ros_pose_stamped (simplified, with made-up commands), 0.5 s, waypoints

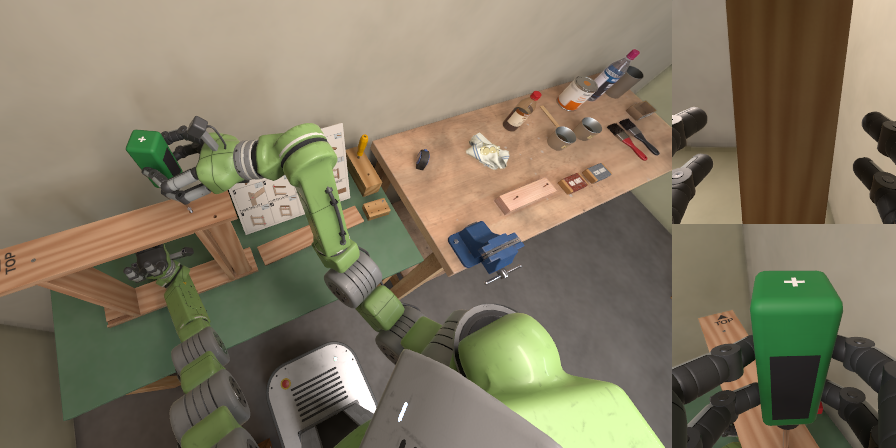R 552 148 587, 46 83 -32, 88 -48 4, 34, tips 19 -21 144, 18 30 147, -18 29 147, -18 -22 143. L 557 289 366, 0 -2 100, 100 0 0, 105, tips 18 60 147, 18 -60 147, -18 -60 147, -18 60 147. Base. Camera 175 56 1035, 35 -27 -90, -41 -90 11
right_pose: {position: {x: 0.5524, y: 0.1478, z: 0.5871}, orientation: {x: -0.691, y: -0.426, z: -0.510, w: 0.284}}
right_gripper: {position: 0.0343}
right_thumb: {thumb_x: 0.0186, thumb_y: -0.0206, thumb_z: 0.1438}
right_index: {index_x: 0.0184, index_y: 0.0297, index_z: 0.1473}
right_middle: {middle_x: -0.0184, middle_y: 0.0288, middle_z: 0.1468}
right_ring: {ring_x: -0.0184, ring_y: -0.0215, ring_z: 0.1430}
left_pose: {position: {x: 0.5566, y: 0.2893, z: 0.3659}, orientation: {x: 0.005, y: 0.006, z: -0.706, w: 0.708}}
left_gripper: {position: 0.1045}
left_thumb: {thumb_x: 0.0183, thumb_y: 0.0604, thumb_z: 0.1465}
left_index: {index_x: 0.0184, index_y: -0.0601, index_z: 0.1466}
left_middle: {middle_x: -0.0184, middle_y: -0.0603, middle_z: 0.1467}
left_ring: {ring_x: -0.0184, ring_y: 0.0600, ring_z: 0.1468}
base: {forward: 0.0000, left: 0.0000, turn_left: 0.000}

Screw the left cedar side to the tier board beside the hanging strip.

right_pose: {position: {x: 0.5604, y: 0.1501, z: 0.5644}, orientation: {x: -0.702, y: -0.422, z: -0.499, w: 0.281}}
right_gripper: {position: 0.0200}
right_thumb: {thumb_x: 0.0186, thumb_y: 0.0178, thumb_z: 0.1219}
right_index: {index_x: 0.0184, index_y: -0.0292, index_z: 0.1063}
right_middle: {middle_x: -0.0184, middle_y: -0.0292, middle_z: 0.1069}
right_ring: {ring_x: -0.0184, ring_y: 0.0274, ring_z: 0.1101}
left_pose: {position: {x: 0.5586, y: 0.2901, z: 0.3647}, orientation: {x: 0.004, y: 0.006, z: -0.706, w: 0.708}}
left_gripper: {position: 0.1042}
left_thumb: {thumb_x: 0.0183, thumb_y: 0.0604, thumb_z: 0.1466}
left_index: {index_x: 0.0184, index_y: -0.0598, index_z: 0.1467}
left_middle: {middle_x: -0.0184, middle_y: -0.0602, middle_z: 0.1468}
left_ring: {ring_x: -0.0184, ring_y: 0.0610, ring_z: 0.1466}
base: {forward: -0.0001, left: -0.0001, turn_left: 0.000}
